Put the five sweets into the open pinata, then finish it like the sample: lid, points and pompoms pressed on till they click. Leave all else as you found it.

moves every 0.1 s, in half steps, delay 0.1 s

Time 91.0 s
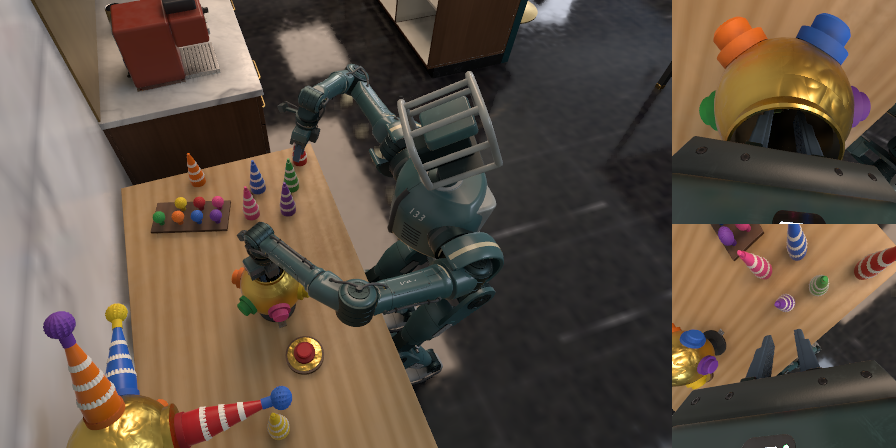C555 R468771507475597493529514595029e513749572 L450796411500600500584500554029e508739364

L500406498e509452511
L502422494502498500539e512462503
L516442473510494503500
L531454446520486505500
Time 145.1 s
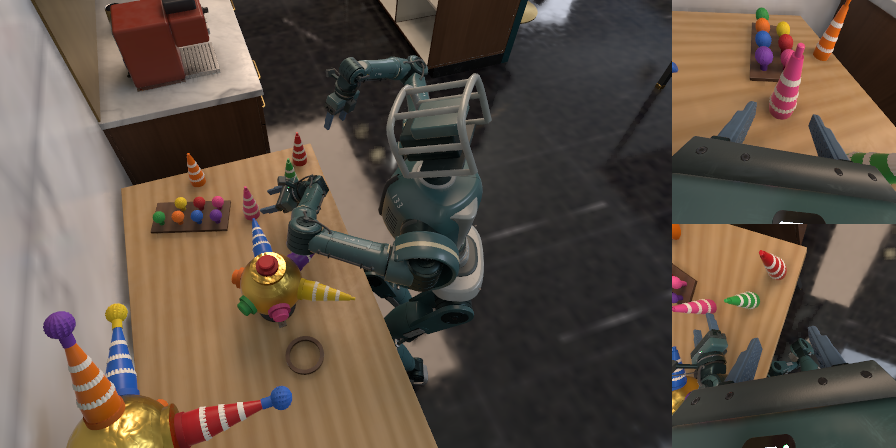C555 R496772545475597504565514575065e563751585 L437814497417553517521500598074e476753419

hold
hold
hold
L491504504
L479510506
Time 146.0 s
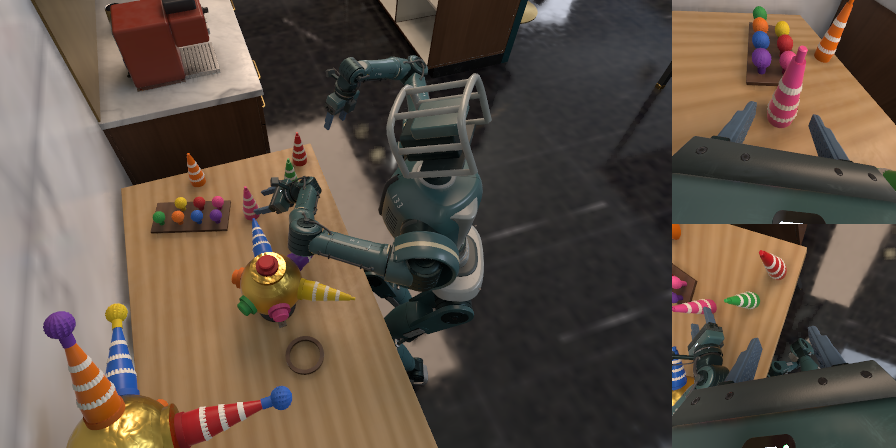C555 R496772545475597504565514575065e563751585 L431816498417553518521500598074e477757420

L451528511
L458524512
L469520508
L481512505
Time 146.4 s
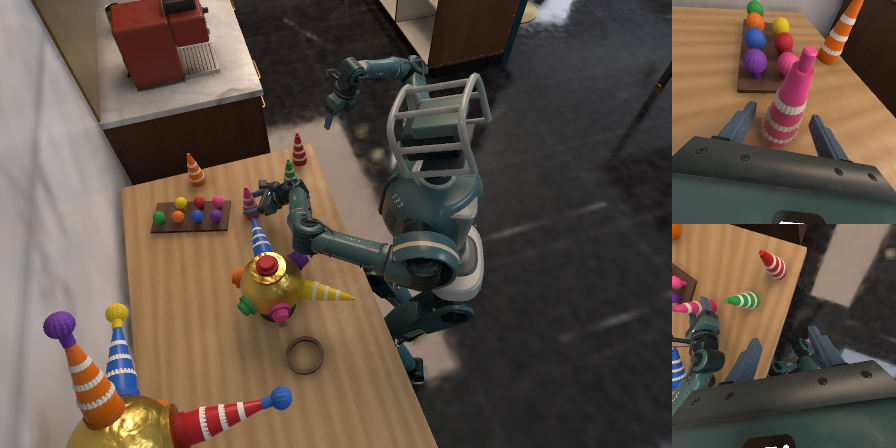C555 R496772545475597504565514575065e563751585 L420822501417553518521501598074e479762425

L492506501503500501500
hold
hold
L500500500500500500469
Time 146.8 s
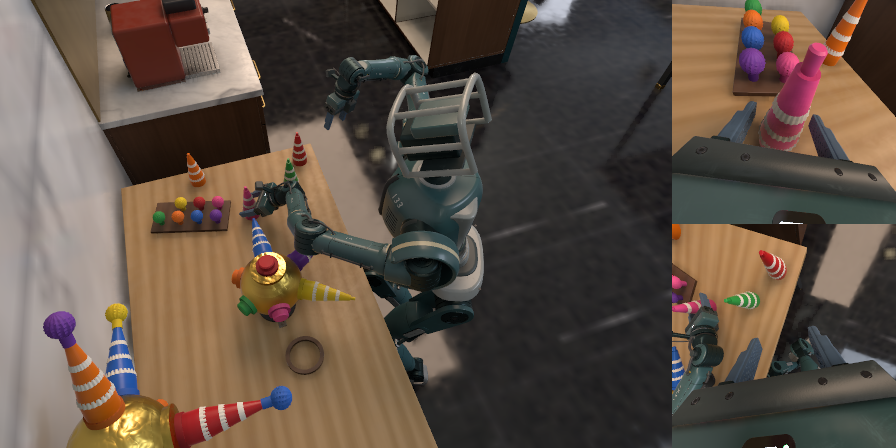C555 R496772545475597504565514575065e563751585 L417825502417553518521500598074e480764426

hold
hold
hold
hold
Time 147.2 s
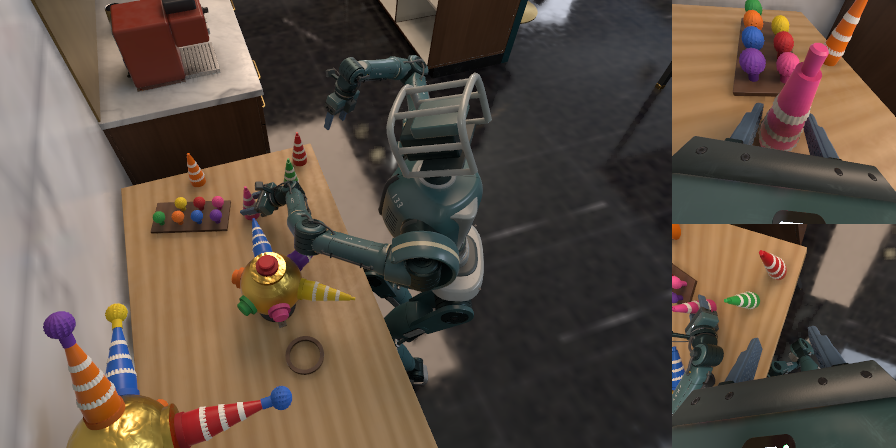C555 R496772545475597504565514575065e563751585 L417825501417553518521500598052e480764426

hold
hold
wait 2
L500482500
L500462500
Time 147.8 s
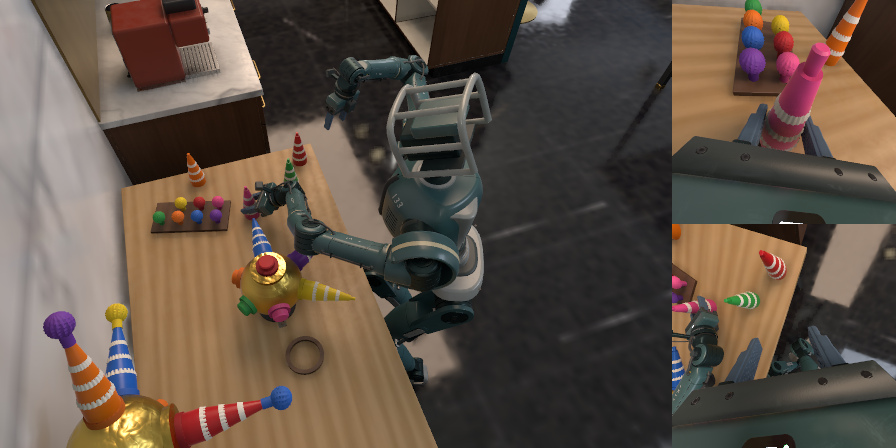C555 R496772545475597504565514575065e563751585 L417825502417553518521500598046e480764426

L506436493501500497500e486454482
L517422483502498495500e482438466
L531414469511496489500e479432446
L545418455519492482500e479436424
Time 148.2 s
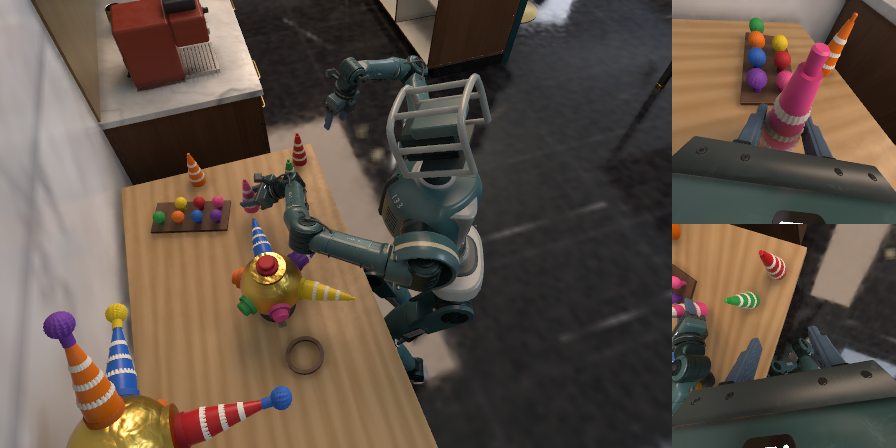C555 R496772545475597504565514575065e563751585 L419811499418554518520498598046e477756422

L552426445527488475497e482444410
L557432441533486468500
L559436436535482463500
L559440432534480461500
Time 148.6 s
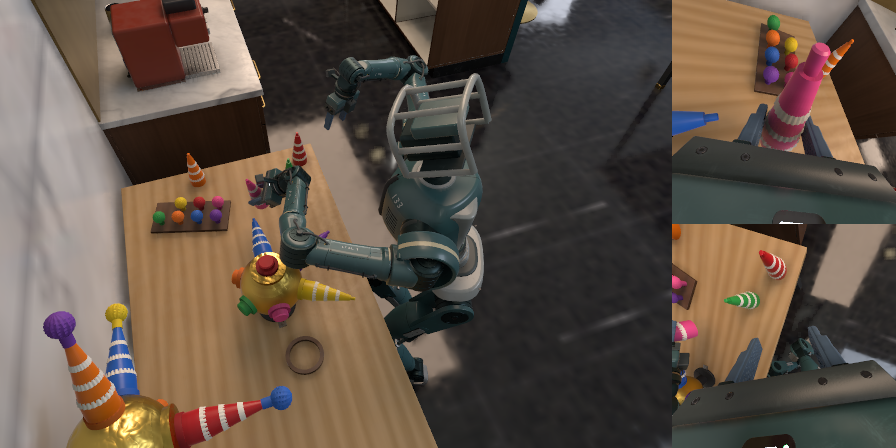C555 R496772545475597504565514575065e563751585 L430795488428564525510475596046e474745404

L560444429532478462500
L560448427532478460500e510484406
L560450423532476460500
L561452420530474461500
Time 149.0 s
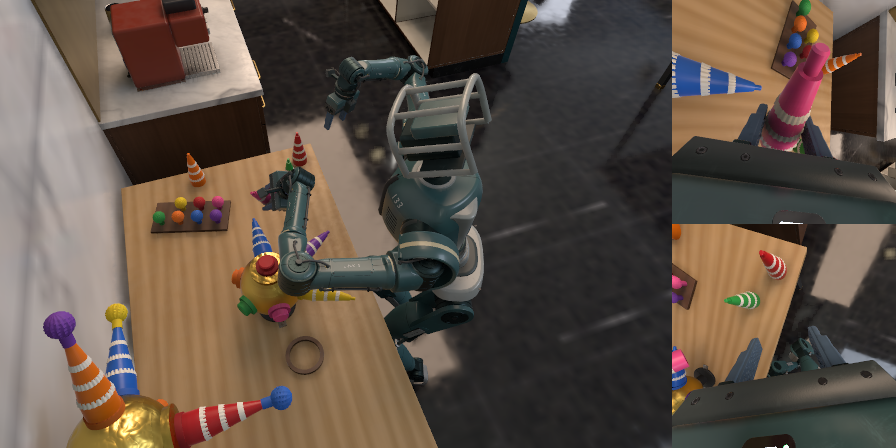C555 R496772545475597503565514575065e563751585 L442783474443576531487453587046e474741384

L562460416527474459500
L561464414526474458500
L559468410526474458500
L558470407523472459500
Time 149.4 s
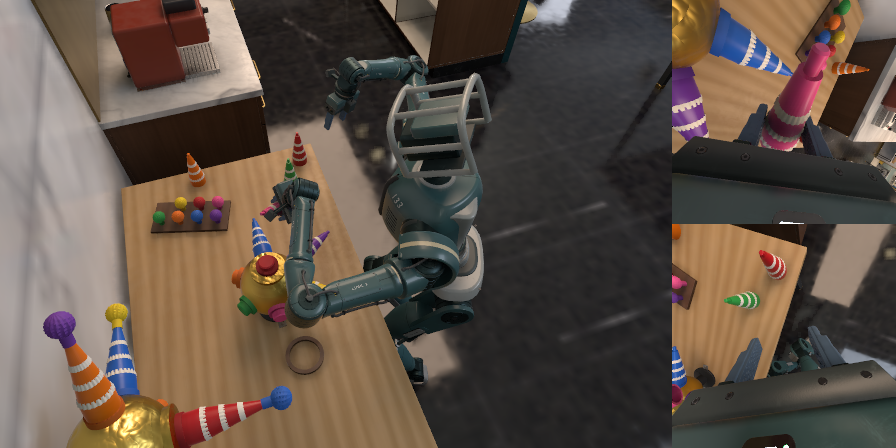C555 R496772545475597503565514575065e563751585 L455775456459582539458445572046e480741363

L555476405520472458500e562508401
L553480404520472458500
L549484401520470458500
L548492398517470457500
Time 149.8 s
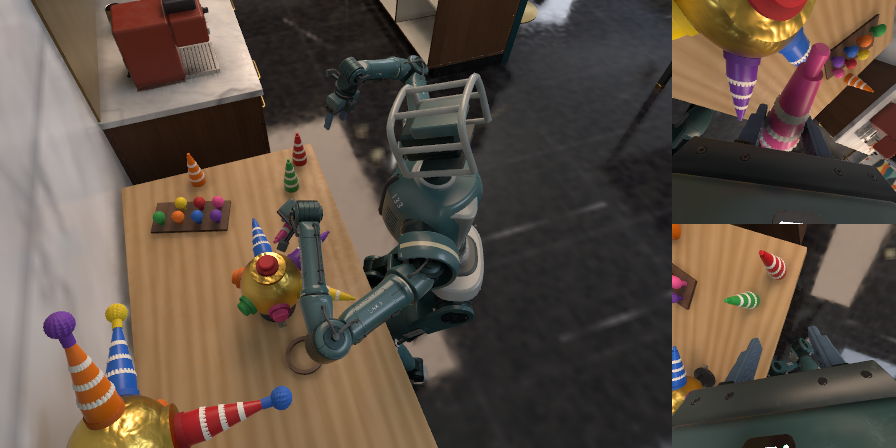C555 R496772545475597503565514575065e563751585 L466770437474585545431451553046e492743343

L545498396516470457500
L541504396514470458500
L534512394512470459500
L529520394510472460500
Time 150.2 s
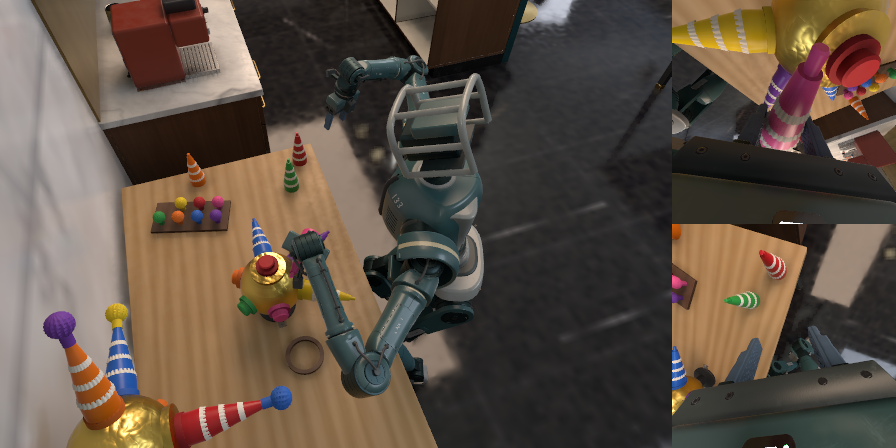C555 R496772545475597503565514575065e563751585 L476770415489585551410469532046e512748327

L523528394509472458500
L518534397507472458500
L508544400506472459500
L501552403504472460500
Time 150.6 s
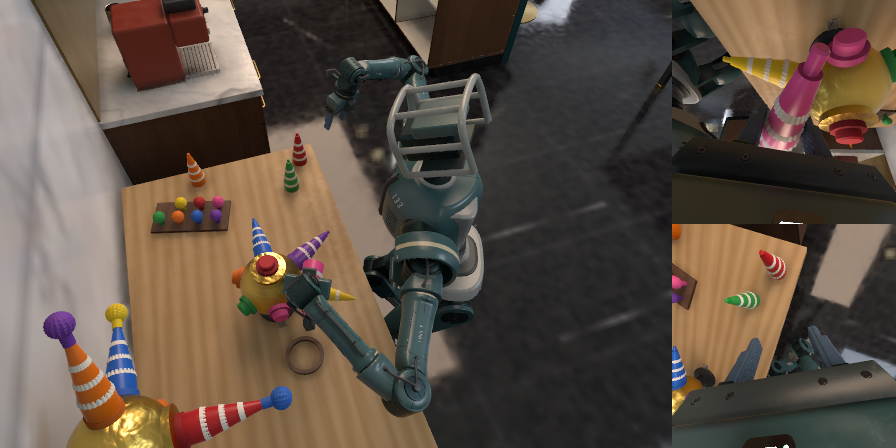C555 R496772545475597504565514575065e563751585 L480776394503583556401496511046e533752319

L490560409504472460500
L482568417502472461500
L470574428500472461500
L461578438498474462500
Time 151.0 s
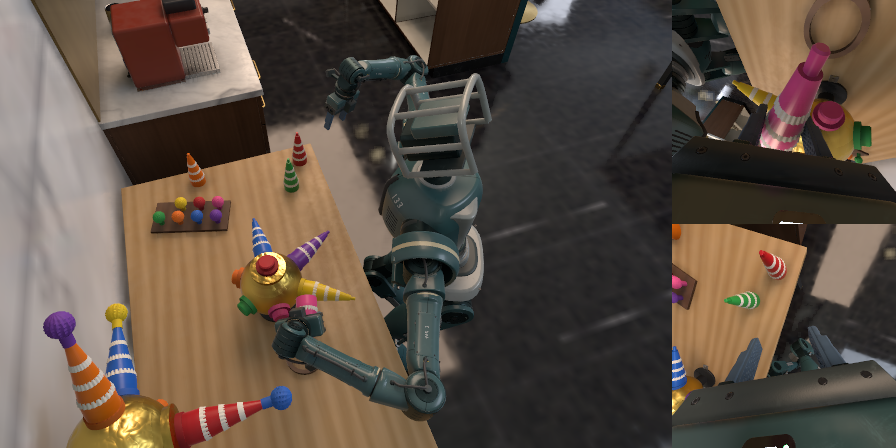C555 R496772545475597504565514575065e563751585 L478789375514579560403524491046e541753317

L455576455499476464500
L454568471498478468500
L461550489498484477500
L472530500497490488500
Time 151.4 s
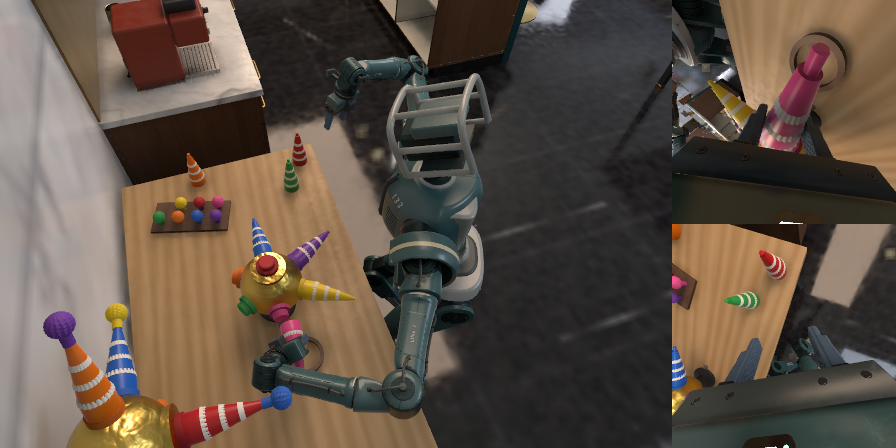C555 R496772545475597504565514575065e563751585 L469803367523574563415547476046e531756319

L486512503498496494500
hold
hold
hold
hold
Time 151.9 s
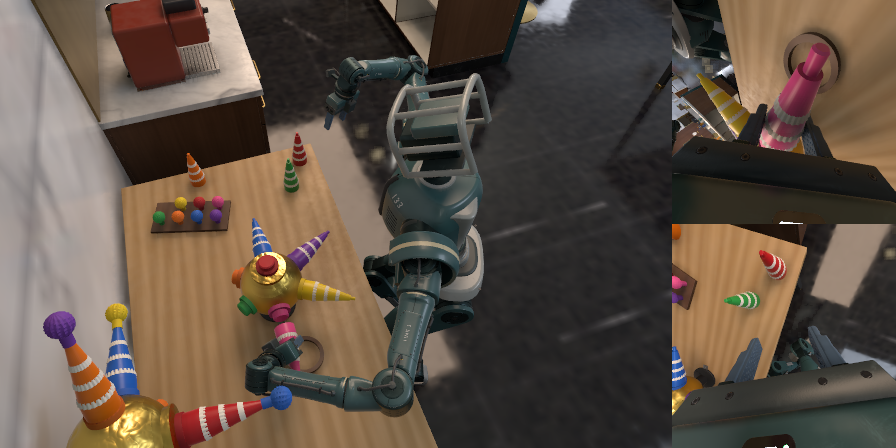C555 R496772545475597504565514575065e563751585 L466806367524574563418550473046e527757320

hold
hold
L501498502
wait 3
L497502503
L495502510
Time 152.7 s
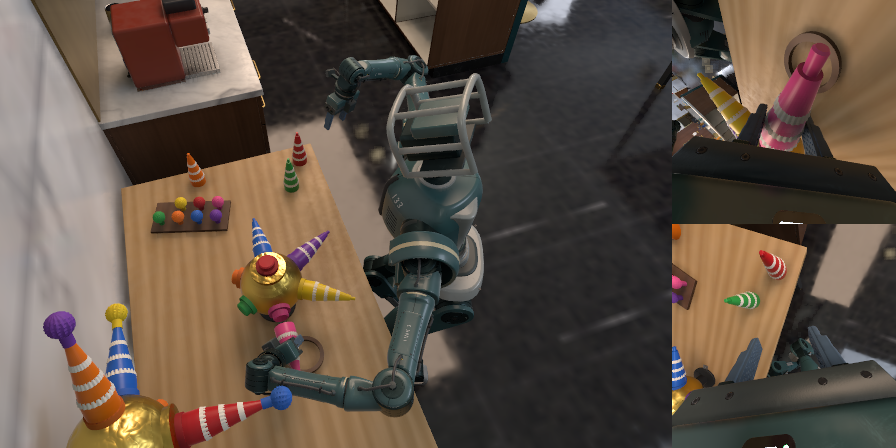C555 R496772545475597504565514575065e563751585 L467806367524574563418550473046e527757320

L494502517
L492502523
L492502523
L492502523e488496503
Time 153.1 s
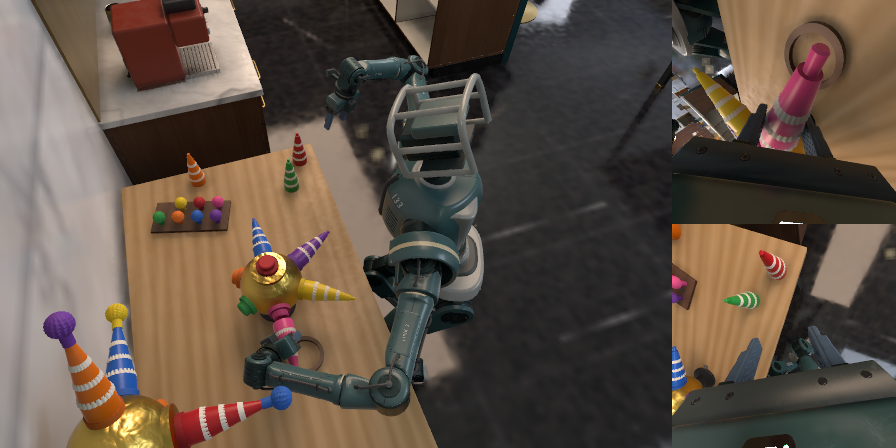C555 R496772545475597504565514575065e563751585 L465806371524574563418550473046e525758321

L494502522
L493500520
L495500519
L492500518
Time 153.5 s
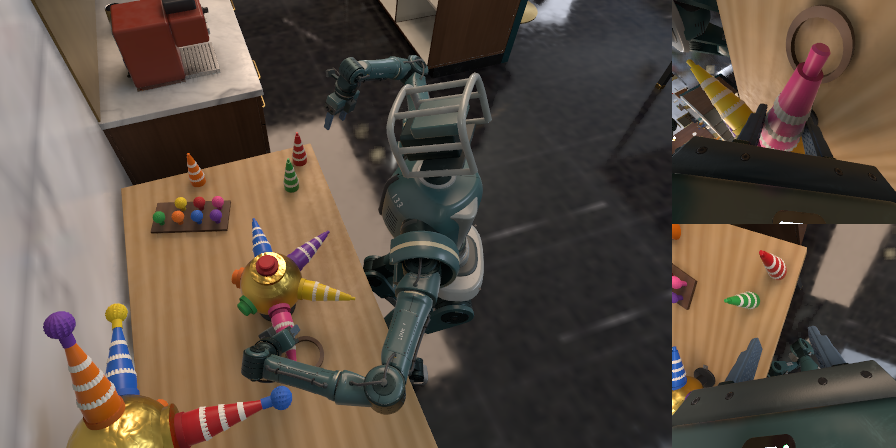C555 R496772545475597504565514575065e563751585 L464806375524574563418550473046e522757322

L493500520
L495500519
L493500520
L490500525
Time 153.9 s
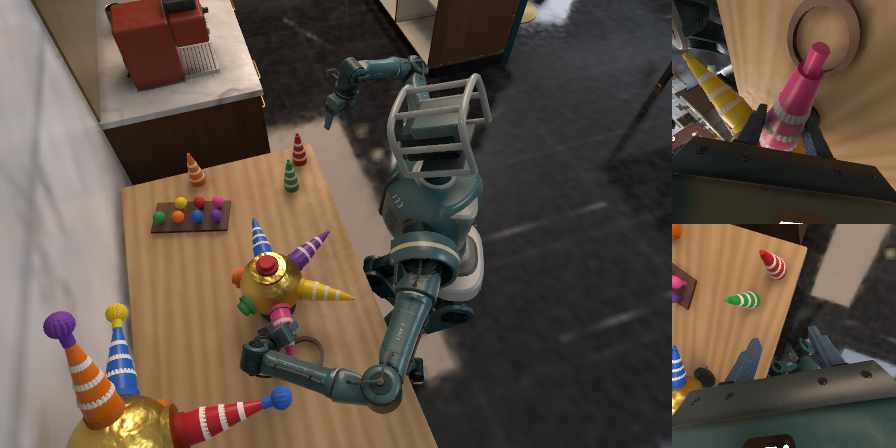C555 R496771544475597504565514575065e563751585 L463806378525574563418550473046e521758322

L490498530
L490500530
L490500530
hold
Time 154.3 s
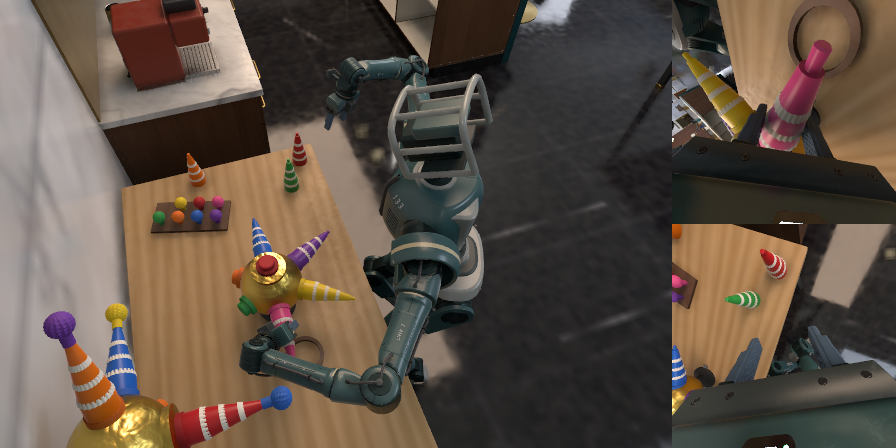C555 R496771544475597504565514575065e563751585 L463806378525574562418550473047e520758323

hold
hold
L491500521
L494500513501498502500
L497500508
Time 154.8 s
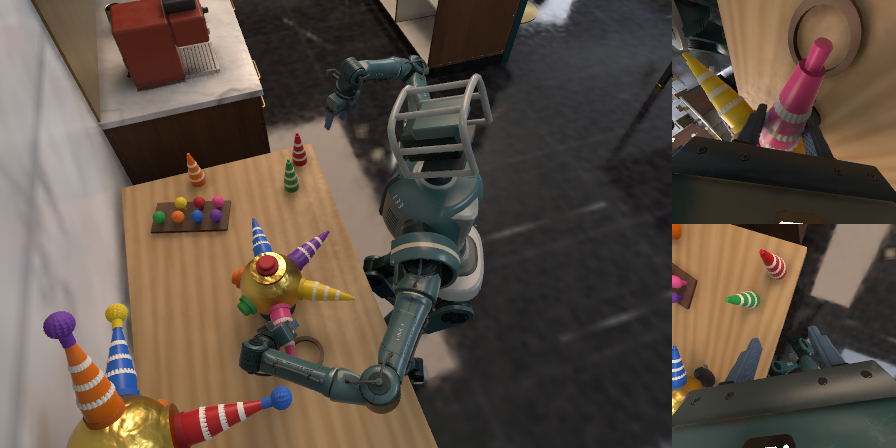C555 R496771544475597504565514575065e563751585 L463806379525574562418550473047e520758323

L497500503
L498500501
L499500498
L499500498500500500500
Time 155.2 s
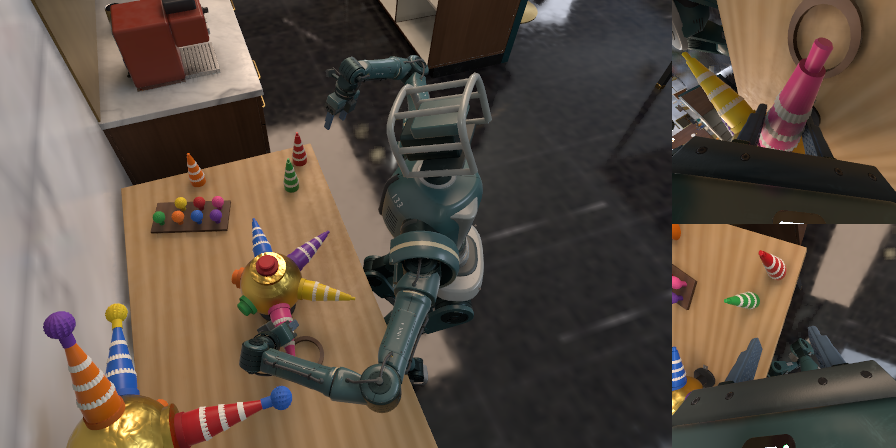C555 R496772545475597504565514575065e564751586 L463806379525574562418550473047e520758323

hold
hold
L499500498500500500519
hold
hold
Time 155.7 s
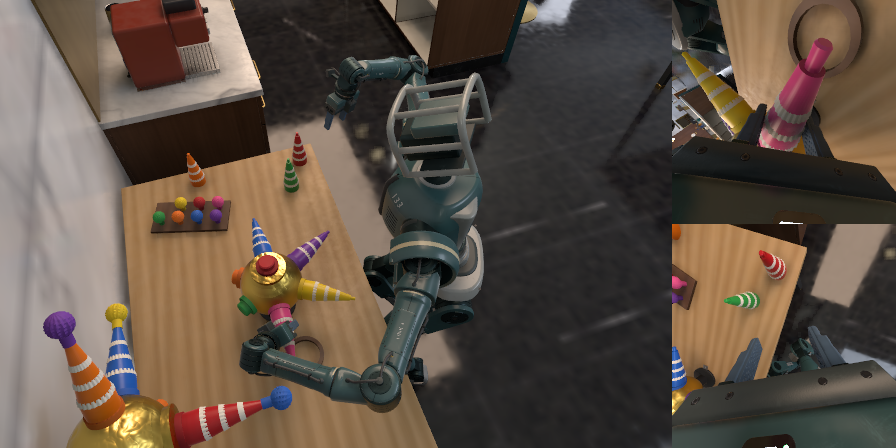C555 R496772545475597504565514575065e563751585 L463807378525574562418550473052e520758323

hold
L499498498
L495486487
L491472476
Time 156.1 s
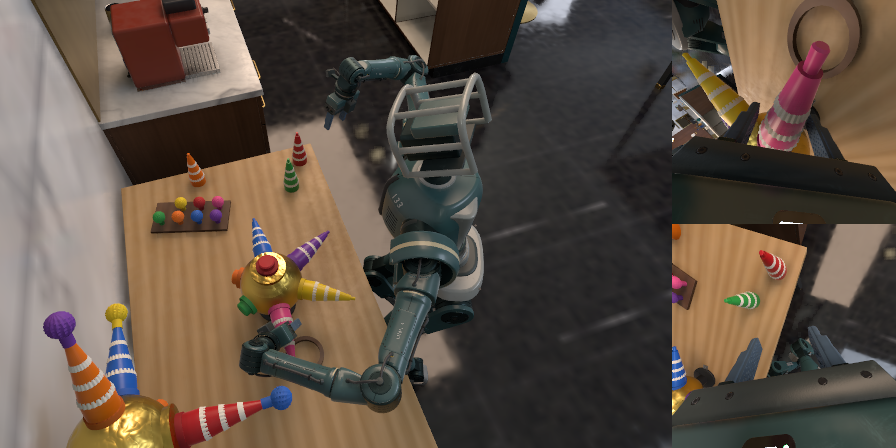C555 R496772545475597504565514575065e563751585 L463806378525574562418550473066e520758323

L486458469
L485448474499500503508
L487428494499504509500
L490414519498510516500
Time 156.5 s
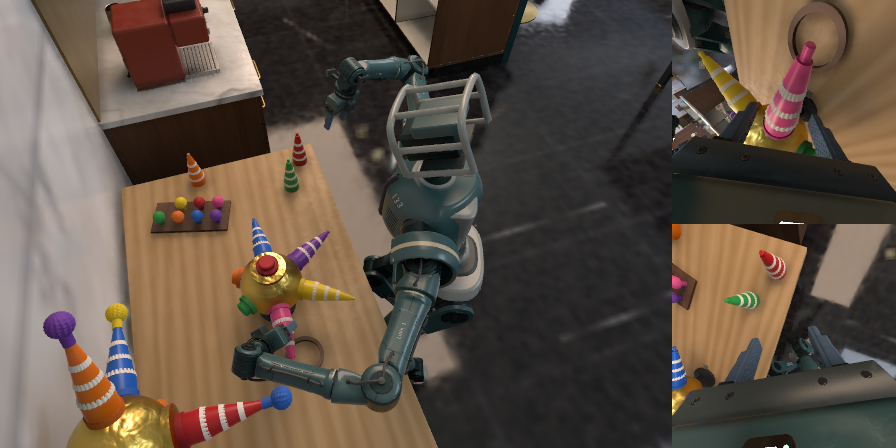C555 R496772545475597504565514575065e563751585 L460797372524575562417549473074e520756323

L493410542495518530500
L494416552492524540500
L496426555492528546500e490478506
L497434557492530546500e486478508
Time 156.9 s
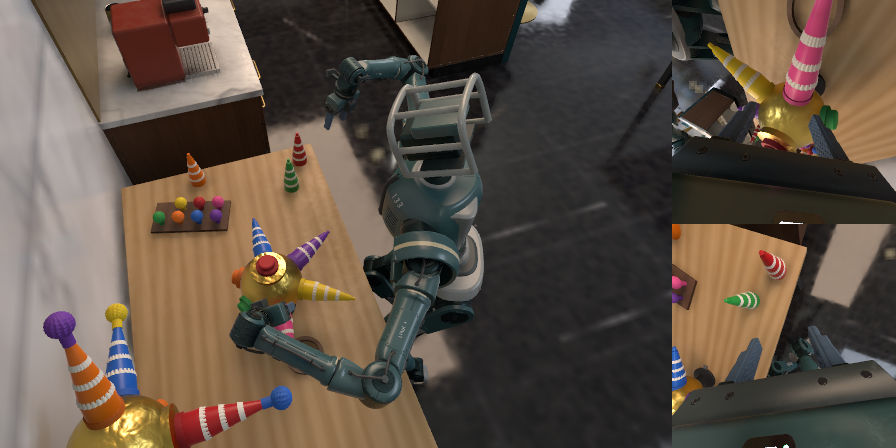C555 R496772545475597504565514575065e563751585 L458779381514582556405528483074e519753323

L497442563491532544500e480480510
L499446569491534544500e474482515
L499452574491536542500e467478519
L500458577489536543500
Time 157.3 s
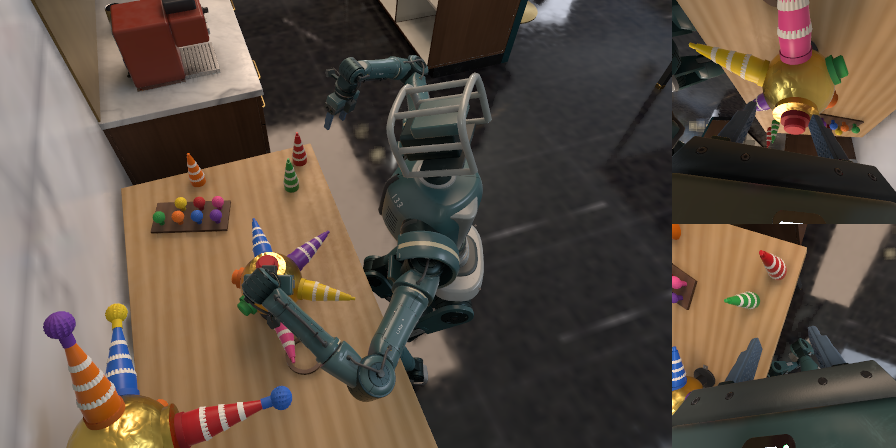C555 R496772545475597504565514575065e563751585 L458767394499587549400495506074e515749325

L500464584488536541500
L504472587488536541500
L503480591487538539500
L505488595487538537500
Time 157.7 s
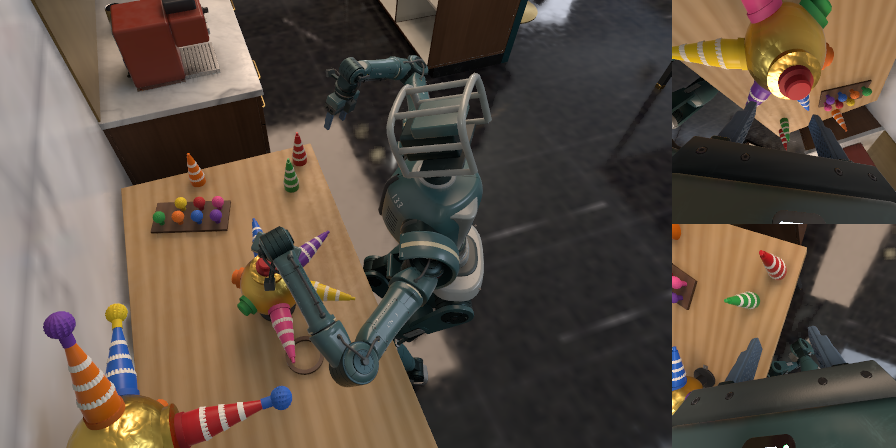C555 R496772545475597504565514575065e563751585 L458760411484589543411468533074e506744331

L506498597487540537500
L506504597487540537500e452476553
L506512597486540536500
L506518598486540536500
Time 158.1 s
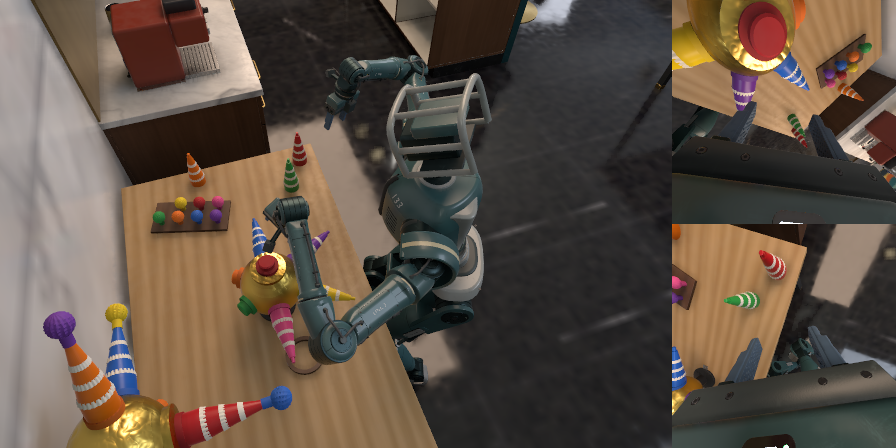C555 R496772545475597504565514575065e563751585 L459759432472587540435452559074e495740341

L506528598486542536500
L507532596486542536500
L507538596485542534500
L507542596487542533500e464496574
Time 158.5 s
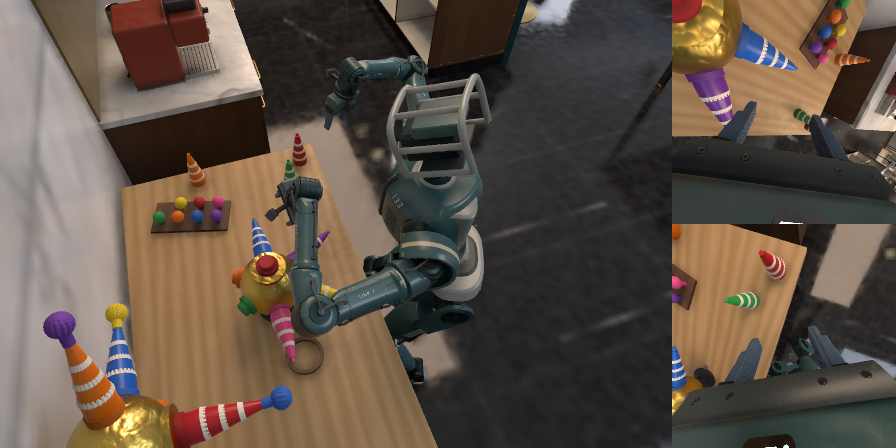C555 R496772545475597504565514575065e563751585 L460765452462583540469448580074e485738356

L507550594487542533500
L506552592488542535500
L506558592488542535500
L506560592487544533500
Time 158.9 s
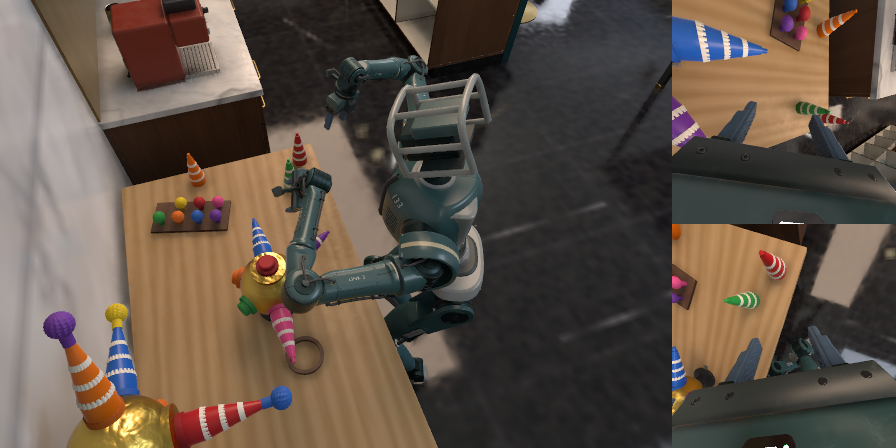C555 R496772545475597504565514575065e563751585 L461775472455578544507454588074e477739371

L505564590488544535500e482522576
L504566588490542534500e486522570
L504570588492542535500e490528568
L504574587492542535500
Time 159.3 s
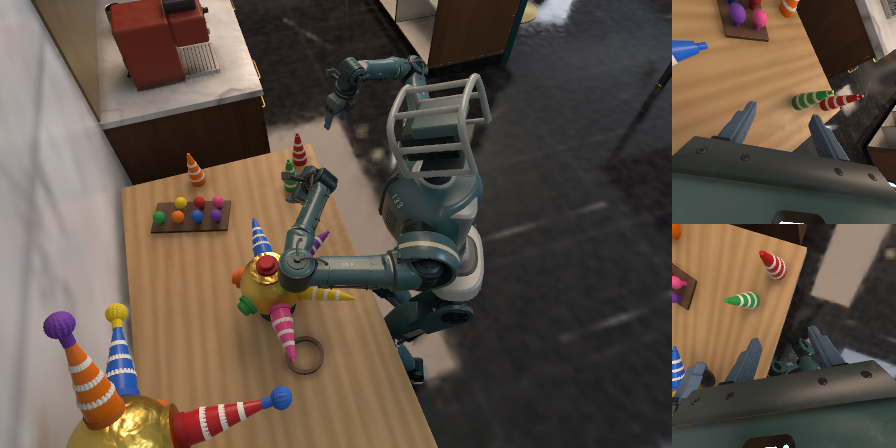C555 R496772545475597504565514575065e563751585 L463788491452570552544468584074e473743387

L503576585493542537500
L502576583495542536500
Re498500501 L502574577497538536500e505548556
L500568566500534532500e507546546
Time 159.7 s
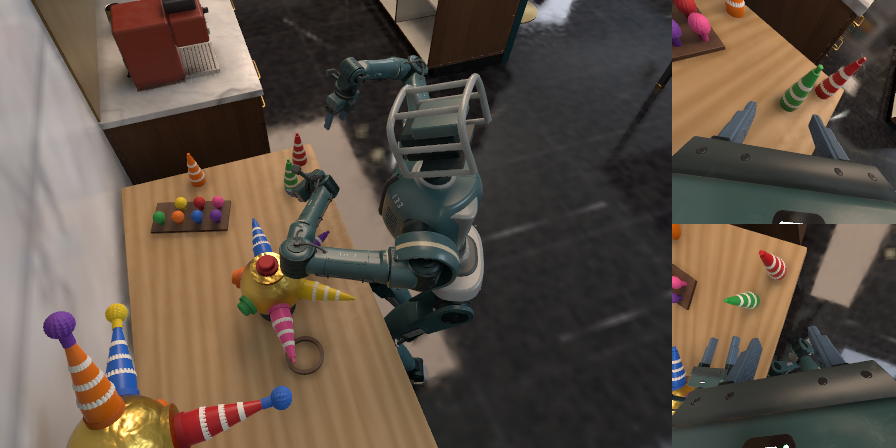C555 R496772545475597504565514575065e563751585 L464802507452562562570485570074e473752402

L499552548501524523500
L498534529500516515500
L498518511
L497504503501502502500
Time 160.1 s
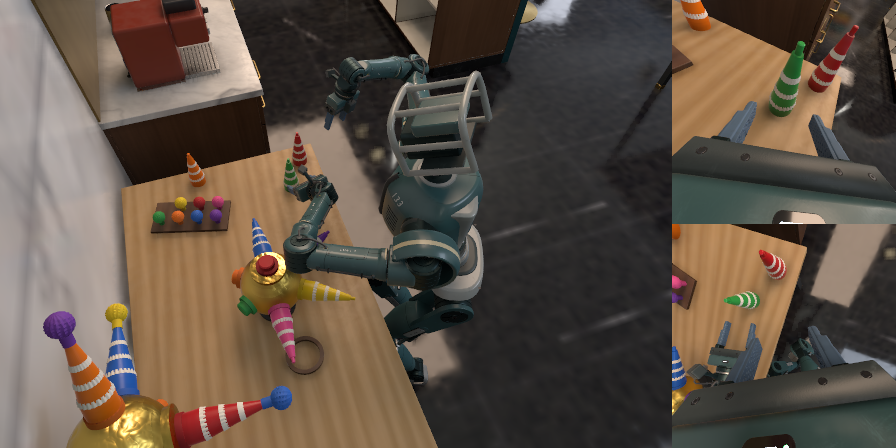C555 R496772545475597504565514575065e564750585 L464813518454554571584500554074e474760410

hold
hold
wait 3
L497502499
hold
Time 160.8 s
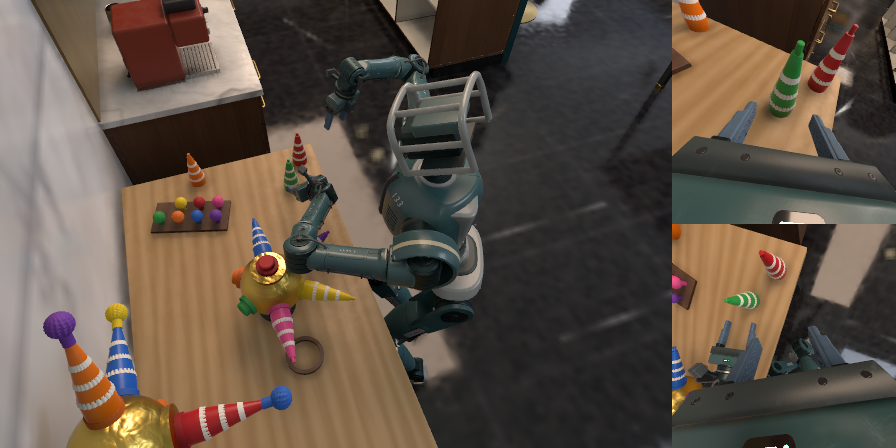C555 R496772545475597504565514575065e564750585 L464814518454553571584500555074e474760410

hold
hold
L495502508
L488506520
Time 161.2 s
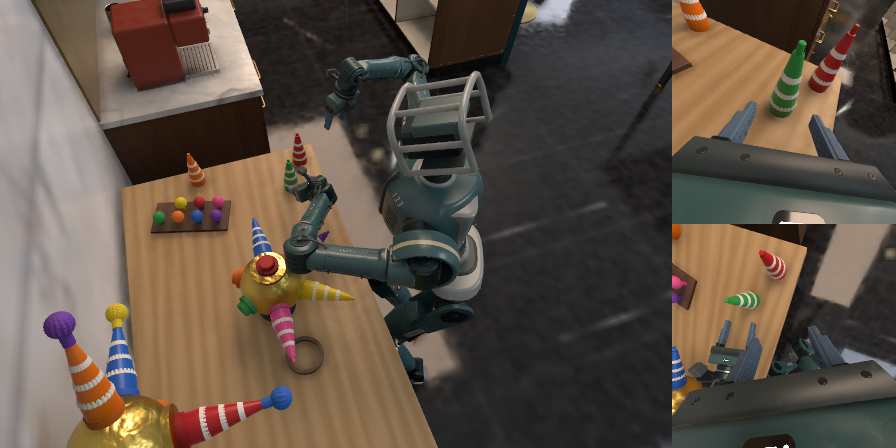C555 R496772545475597504565514575065e564750585 L463814518454553571584500555074e474761410

L479514534
L473520545
L470526548501500502500
L471528548
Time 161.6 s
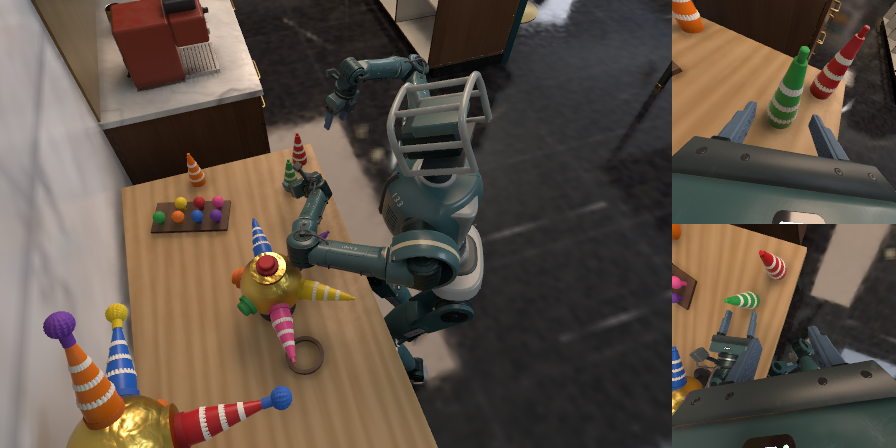C555 R496772545475597504565514575065e564750585 L459817524454554571584500555074e476763415

L474530542e519516544
L476526537
L481520529
L488514518
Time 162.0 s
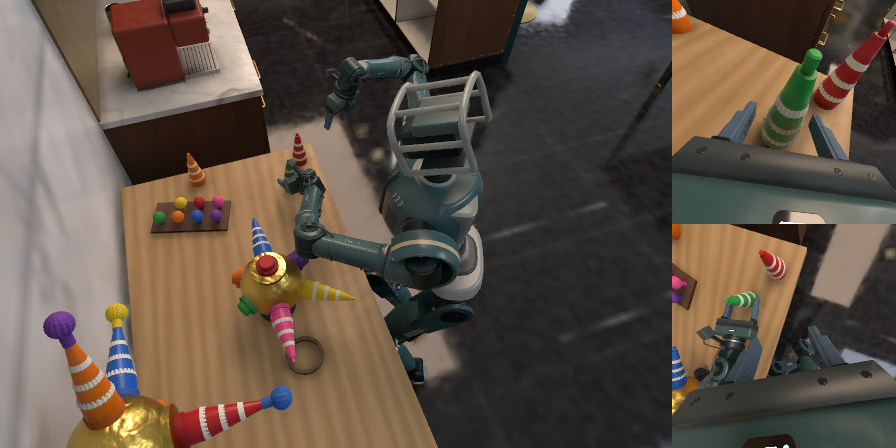C555 R496772545475597504565514575065e564750585 L453823534454553571584500555074e480766424

hold
hold
hold
L500500500500500500469
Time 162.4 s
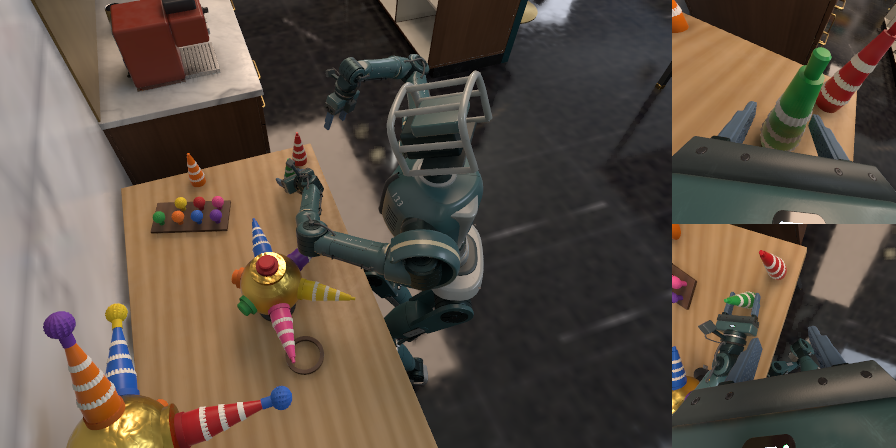C555 R496772545475597504565514575065e564750585 L452824536453553571584500555074e481768427

hold
hold
hold
hold
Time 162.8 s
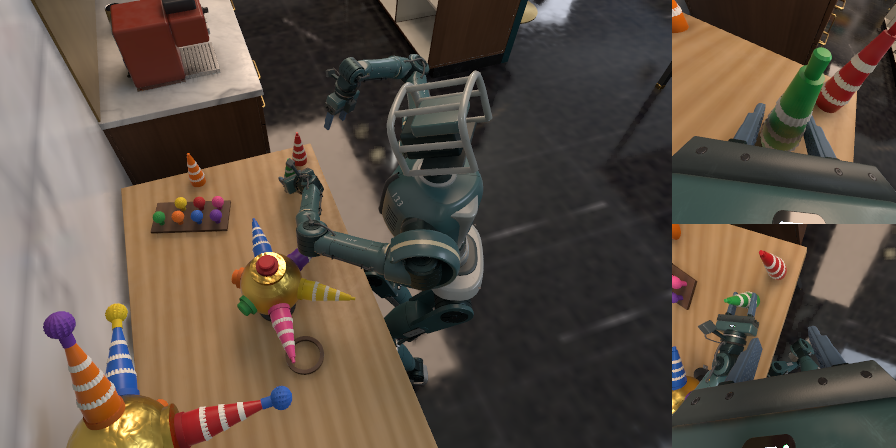C555 R496772545475597504565514575065e564750585 L452824536454553571584500555048e481768427

hold
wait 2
Re496510500 L500482500500500500497
L499460498
L496436489501500497500
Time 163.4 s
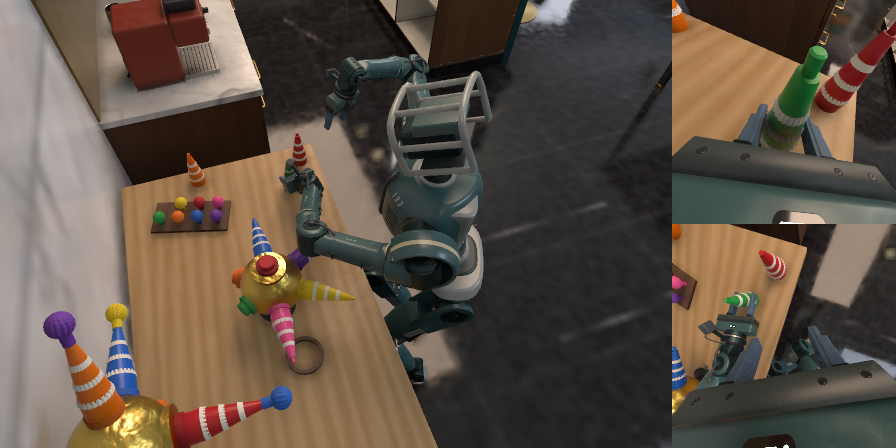C555 R496772545475597504565514575065e564750585 L452824536454553571584500555045e481767427

L491422476500500496500
L484422448503496490500e474432444
L477430425504494483500
L473440410506492472500
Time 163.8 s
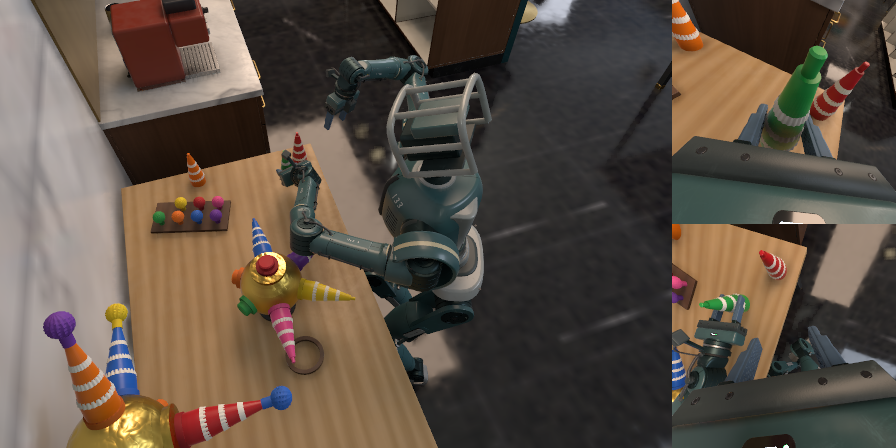C555 R496772545475597504565514575065e563751585 L451809530455554571583497555045e477756420

L472446406506490466500
L470450402507486463500e493442406
L468452403509486462500e502444405
L467456399509484462500
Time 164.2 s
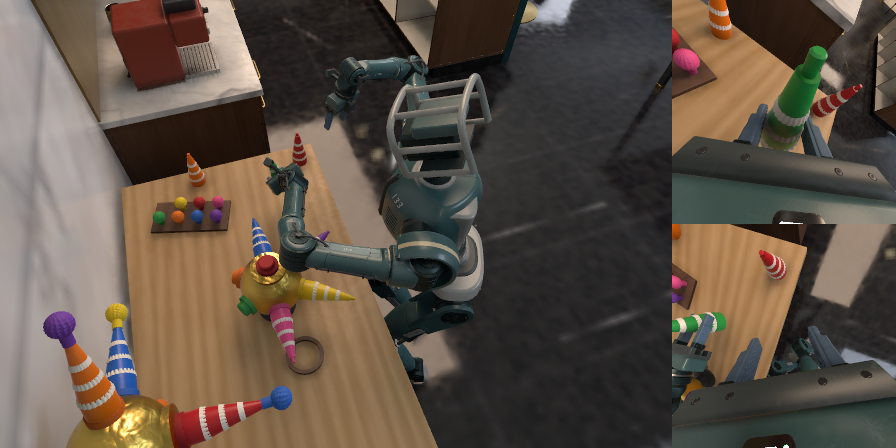C555 R496772545475597503565514575065e563751585 L445797511462560571576477560045e473744400

L465458400507484463500
L465460400507484463500
L465460400508484465500
L465462400508484465500e519512415
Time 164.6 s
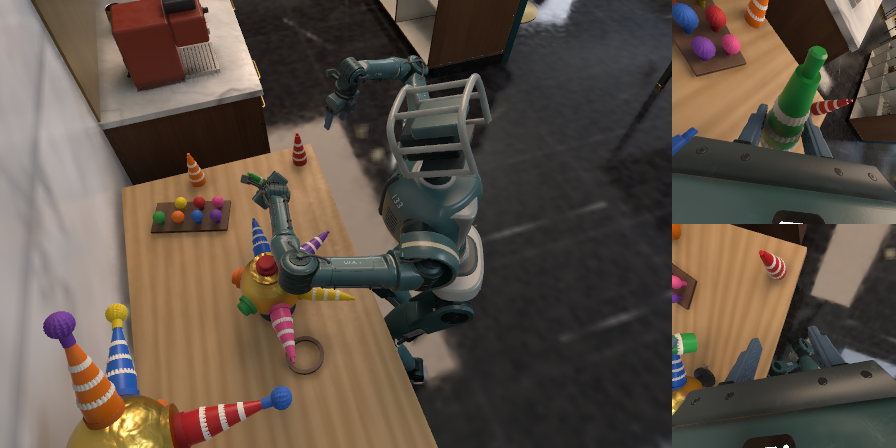C555 R496772545475597503565514575065e563751585 L439788491471564571560455566045e475738381

L465464400506484466500e520514426
L463466399506482466500e522516431
L463468399507482467500e522518440
L463470399507482469500e524512446
